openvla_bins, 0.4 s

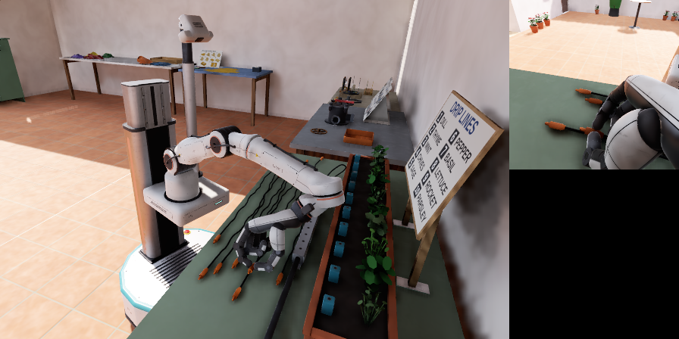R -2 275 819, -26 96 -6, -90 -22 39, 0, tips 25 58 154, 25 84 156, 9 62 94, -14 58 84, -30 58 76. Base. Camera 1420, 3 -90 -43

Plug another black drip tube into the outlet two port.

129 118 123 128 128 128 0 128 127 128 128 128 127 128 130 125 128 130 126 128 129 126 128 128 128
